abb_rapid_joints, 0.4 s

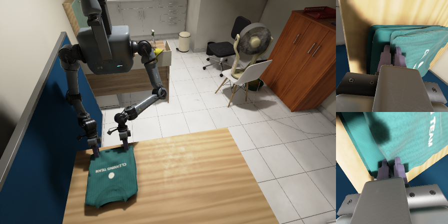R joints 8 16 -25 102 -10 -69 -54, 552 -153 838, 57 3 -82, 82 5 58, 14. L joints 26 18 -56 97 -5 -78 156, 533 41 839, 57 3 -82, 82 5 58, 11. Torso joints 448. Base. Camera 1136 218 1838, -66 12 -75, 17 98 1
T_ROB_R: MoveAbsJ [8.3,16.2,-25.0,101.5,-10.2,-69.3,-53.9], vmax, fine, tool0;
T_ROB_R: g_MoveTo 13.5;
T_ROB_L: MoveAbsJ [25.6,18.1,-55.6,96.5,-5.5,-77.6,155.5], vmax, fine, tool0;
T_ROB_L: g_MoveTo 10.7;
Set_torso [448.3];
Set_base [0.0,0.0,0.0];

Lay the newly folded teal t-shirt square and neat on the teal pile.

T_ROB_R: MoveAbsJ [8.3,16.5,-25.3,101.6,-9.8,-68.6,-53.8], vmax, fine, tool0;
T_ROB_R: g_MoveTo 8.2;
T_ROB_L: MoveAbsJ [25.5,18.2,-56.6,96.6,-0.7,-77.5,151.8], vmax, fine, tool0;
T_ROB_L: g_MoveTo 5.4;
